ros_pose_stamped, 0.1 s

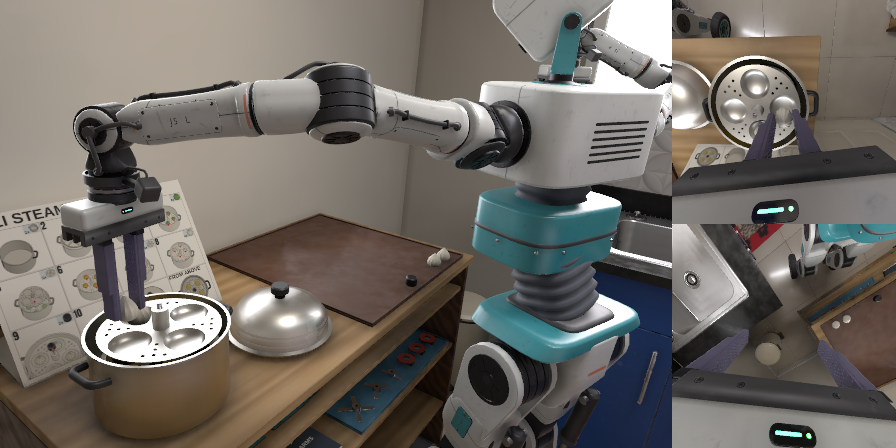R 300 -351 396, 0 0 -100, 34 94 0, 128. L 166 790 196, 0 1 -100, -50 87 0, 31. Base. Camera -519 868 558, 80 -51 -33, -52 -85 5
right_pose: {position: {x: 0.2996, y: -0.3505, z: 0.3961}, orientation: {x: -0.172, y: -0.985, z: 0.000, w: 0.001}}
right_gripper: {position: 0.1280}
left_pose: {position: {x: 0.1659, y: 0.7903, z: 0.1959}, orientation: {x: -0.257, y: 0.966, z: 0.002, w: 0.001}}
left_gripper: {position: 0.0310}
base: {forward: 0.0000, left: 0.0000, turn_left: 0.000}

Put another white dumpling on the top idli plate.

right_pose: {position: {x: 0.2998, y: -0.3503, z: 0.3959}, orientation: {x: -0.172, y: -0.985, z: 0.000, w: 0.001}}
left_pose: {position: {x: 0.1665, y: 0.7895, z: 0.1759}, orientation: {x: -0.256, y: 0.967, z: 0.002, w: 0.001}}
left_gripper: {position: 0.0297}
